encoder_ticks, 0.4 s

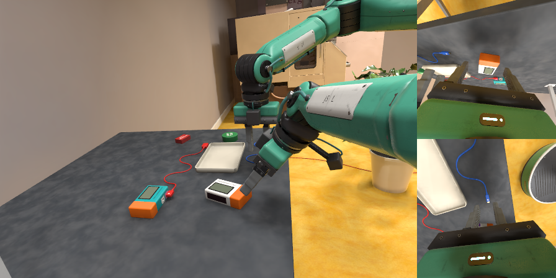R joints 97 44 -110 90 -85 74 148, 645 -283 83, 0 0 -100, -97 24 0, 31. L joints 84 6 -100 86 52 -60 64, 654 -137 69, 51 -27 -82, 47 88 1, 84. Torso joints 583. Camera 649 375 367, 18 -92 -35, -98 -15 -12
3149,2550,793,3068,1078,2895,3733,31,3000,2121,908,3029,2638,1364,2781,84,583

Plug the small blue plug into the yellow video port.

3138,2547,790,3064,1071,2885,3734,31,2995,2120,907,3017,2637,1371,2774,84,583
